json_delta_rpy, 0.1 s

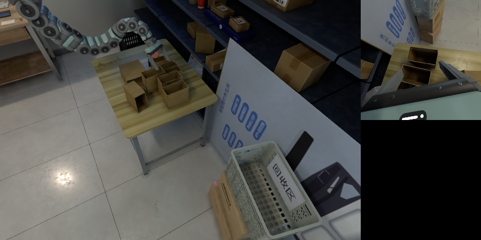R 713 -200 1076, 26 -46 -85, -91 -41 -6, 110. Base. Camera 248 -1326 2024, 29 53 -80, 88 -48 0

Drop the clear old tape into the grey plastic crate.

{"arm": {"position": {"x": -0.2, "y": 0.0, "z": 0.1}}}
